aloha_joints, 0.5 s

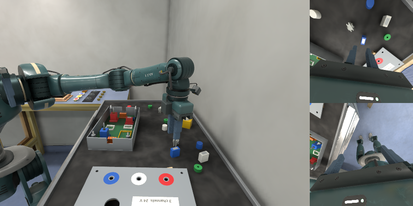R joints 127 7 -81 97 -52 97 -84, 284 51 1300, 0 0 -100, 0 -100 0, 110. L joints 96 52 -76 56 -97 108 -110, 542 458 1176, -1 0 -100, 91 -41 -1, 27. Torso joints 495. Base. Camera 799 80 1457, -63 69 -37, 73 68 3
[1.677, 0.902, -1.332, 0.986, -1.694, 1.884, -1.916, 0.25, 2.214, 0.116, -1.412, 1.686, -0.905, 1.694, -1.474, 1.00, 0.495, 0.000, 0.000, 0.000]

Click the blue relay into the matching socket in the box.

[1.634, 0.892, -1.342, 0.955, -1.710, 1.820, -1.922, 0.25, 2.213, 0.116, -1.412, 1.686, -0.904, 1.694, -1.474, 1.00, 0.495, 0.000, 0.000, 0.000]
